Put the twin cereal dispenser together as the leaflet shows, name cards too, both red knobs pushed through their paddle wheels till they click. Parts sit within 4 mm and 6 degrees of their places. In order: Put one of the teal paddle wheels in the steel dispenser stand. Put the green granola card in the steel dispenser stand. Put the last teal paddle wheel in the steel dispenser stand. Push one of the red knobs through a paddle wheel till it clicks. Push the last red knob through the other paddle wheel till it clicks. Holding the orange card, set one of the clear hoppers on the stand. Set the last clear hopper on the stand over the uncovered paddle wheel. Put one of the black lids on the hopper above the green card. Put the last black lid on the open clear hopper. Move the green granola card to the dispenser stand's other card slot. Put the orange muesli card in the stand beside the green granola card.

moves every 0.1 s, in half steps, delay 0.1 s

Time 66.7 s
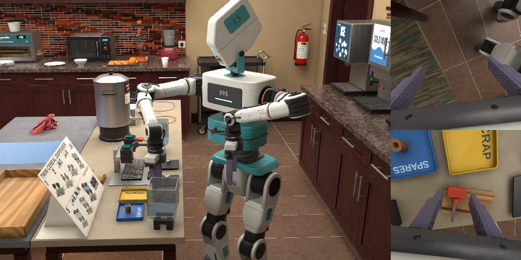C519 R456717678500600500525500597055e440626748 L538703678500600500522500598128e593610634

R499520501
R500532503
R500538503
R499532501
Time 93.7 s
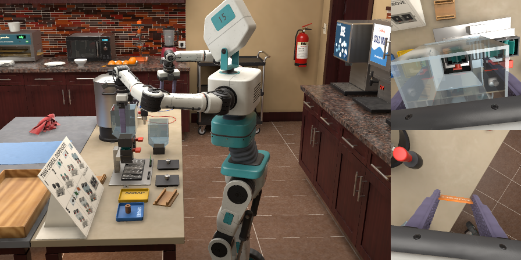C519 R455669890492598519591500541063e535606890 L415667738500600500496500600110e455615676

L501532501
L501534501
L500530500
L500522500
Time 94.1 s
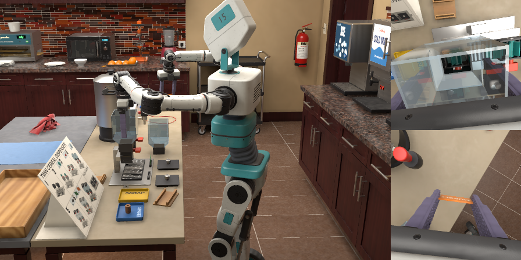C519 R455669890492598519591500541063e535606890 L415673738500600500496500600110e455618675

L501514499
hold
hold
hold
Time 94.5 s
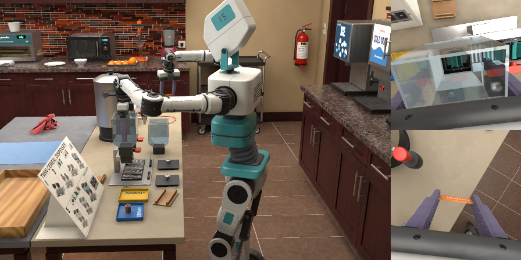C519 R455669890492598519591500541063e535606890 L415677738500600500496500600110e455620675

L500502500500500500518
hold
hold
hold
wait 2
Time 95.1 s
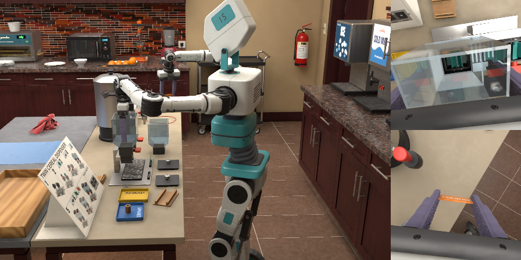C519 R455669890492598519591500541063e535606890 L415677738500600500496500600128e455620675

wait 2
L506496500
L514492500
L528482501
L542474501
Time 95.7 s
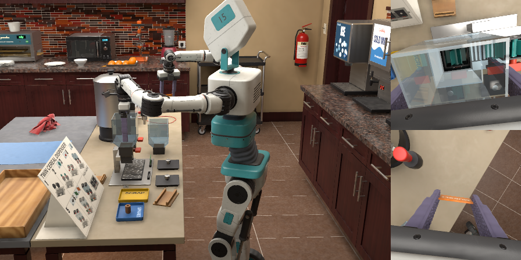C519 R455669890492598519591500541063e535606890 L418676738500600500496500600128e455620674

L554468502
L562466505e510480485
L565468514500506500500
L566474526499514501500
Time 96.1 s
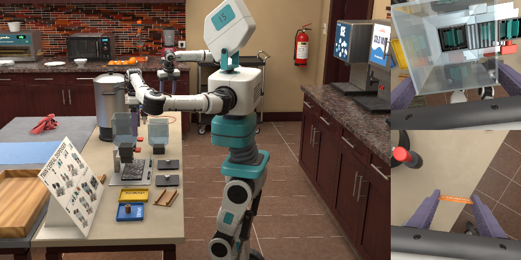C519 R455669890492598519591500541063e535606890 L430669739499600500496500600128e457617670

L565486549500526503500
L563496570500538506500
L561506591503550509500
L553512607504556510500e472494578
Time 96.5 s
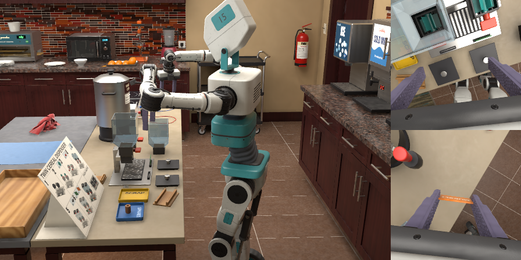C519 R455669890492598519591500541063e535606890 L444666751495600500520501598128e455614675

L544516615504558510500e474492590
L535516620505560509500
L524516623508560509500
L513514625511558509500
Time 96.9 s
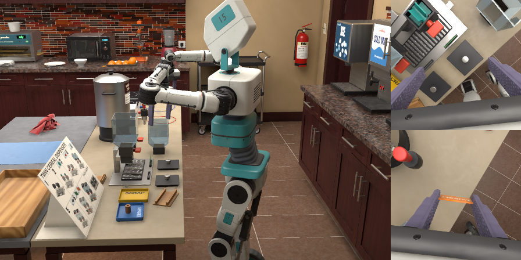C519 R455669890492598519591500541063e535606890 L454670777489599507561501579128e450613695

L498514627511558509500
L487514627512558508500e501514581
L477514625511558506500e506516574
L468514621513558505500e510520575
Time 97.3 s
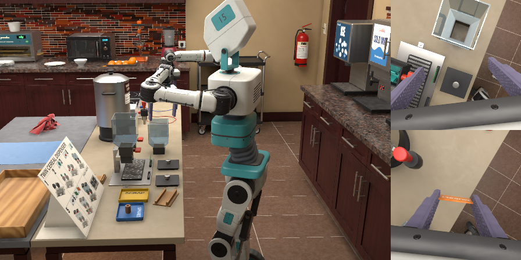C519 R455669890492598519591500541063e535606890 L454673804490598519589500545128e449616715

L464512608513552505500
L463510589511542503500
L471506563510530502500
L480504535507518502500
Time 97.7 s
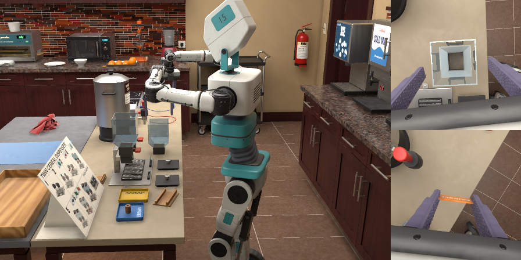C519 R455669890492598519591500541063e535606890 L447676826498596528600499510128e452621731

L488502514
L493500504
hold
hold
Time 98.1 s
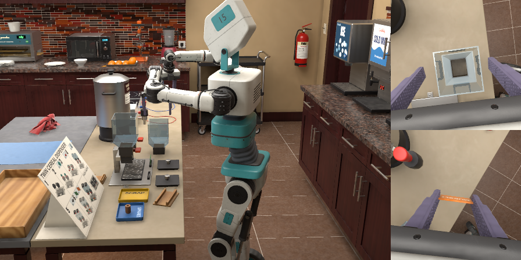C519 R455669890492598519591500541063e535606890 L446676830499595531600500505128e453622735

L502524496501500501500
L504552493
L503582494
L500598500
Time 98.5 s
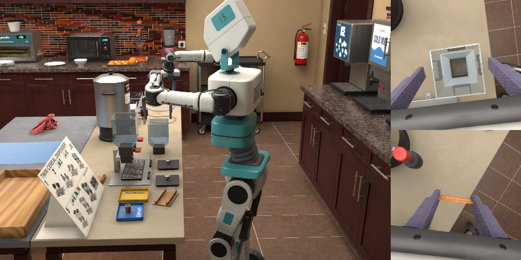C519 R455669890492598519591500541063e535606890 L446684829498595531600501505128e453625733

L500600500e503548500
L500590500e504540502
L500564500e504530502
L500538500e503520500
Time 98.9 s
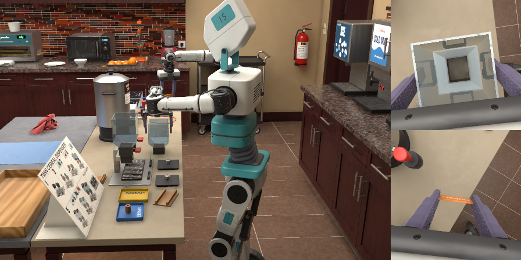C519 R455669890492598519591500541063e535606890 L446705829498595531600500505128e453636733

L500516500e501510501
Le500502500
hold
hold
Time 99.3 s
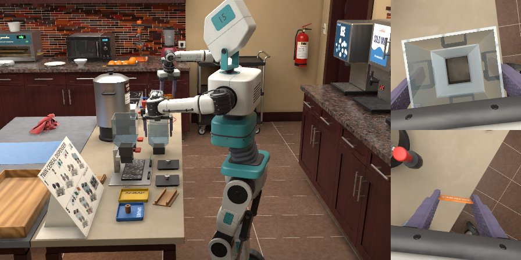C519 R455669890492598519591500541063e535606890 L446708829498595531600501505128e453638733

L501500499500500500474
hold
L500500500
hold
hold
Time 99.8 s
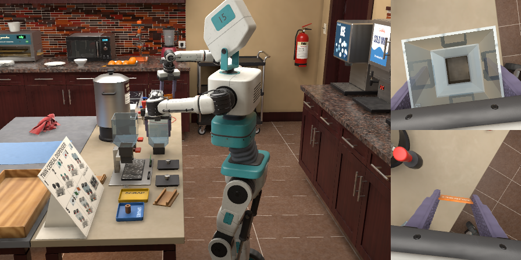C519 R455669890492598519591500541063e535606890 L446708829498595531600501505110e453638733

hold
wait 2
L500492500
L500480500
L499456499
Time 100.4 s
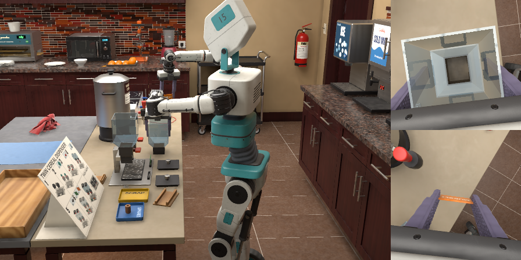C519 R455669890492598519591500541063e535606890 L446707829498595531600501505110e453638733

L496438493
L488416481
L480402470
Re500500500 L472396455e487446463
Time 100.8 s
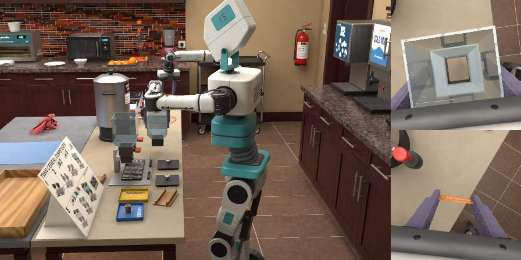C519 R455669890492598519591500541063e535606890 L444692826498595531600501505110e452632730

L465398442e488448451
Re500500500 L456402432e491452446
L452410425e493458443
L448422418e497468438
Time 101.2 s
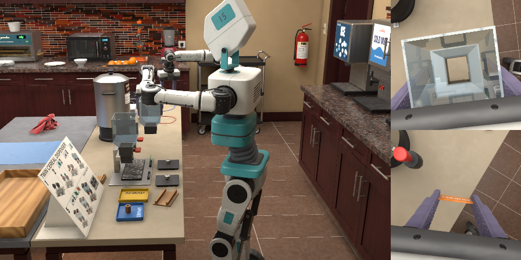C519 R455669890492598519591500541063e535605890 L436670813498595531600501505110e449621720

L444432410e498474436
L440454403e501486431
L438474402e502494432
L445498412499500499500
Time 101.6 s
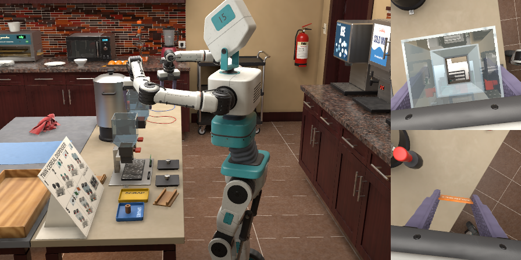C519 R455669890492598519591500541063e535606890 L423657792498595532600500504110e449616705

L454514428
L469520452
L484518474
L493512490
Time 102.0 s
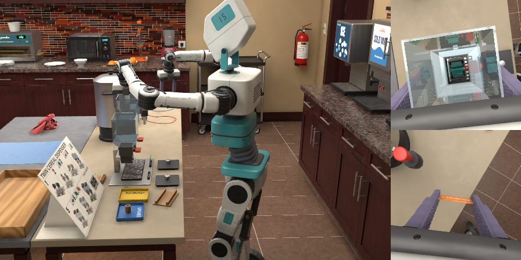C519 R455669890492598519591500541063e535606890 L414660779499595531600500504110e449618695

hold
hold
hold
L503502500
L503506500501500501500
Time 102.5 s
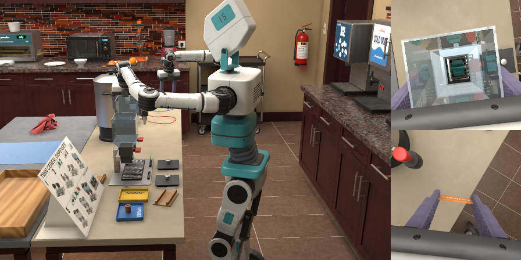C519 R455669890492598519591500541063e535606890 L414661778499595531600500504110e449619694

L501514501
L503520500
L501528499
L500530500
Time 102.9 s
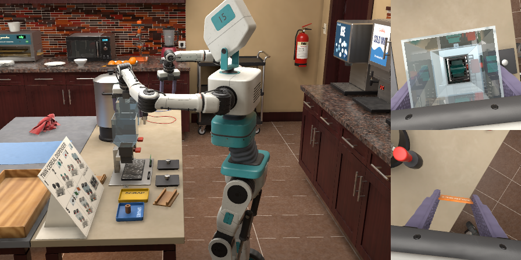C519 R455669890492598519591500541063e535606890 L414664778498595531600500504110e449621693

L500530500
L500530500
L500522500
L500512500
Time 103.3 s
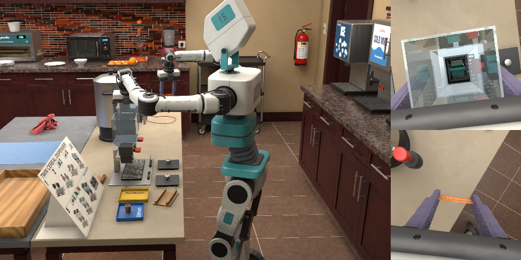C519 R455669890492598519591500541063e535606890 L414671778498595532600501504110e449624692

L501506499
hold
hold
L500500500500500500518
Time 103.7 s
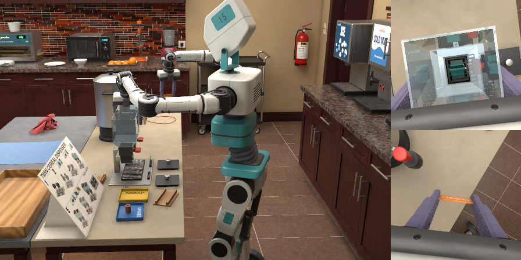C519 R455669890492598519591500541063e535606890 L414673778498595532600501504110e449625691

hold
hold
hold
hold
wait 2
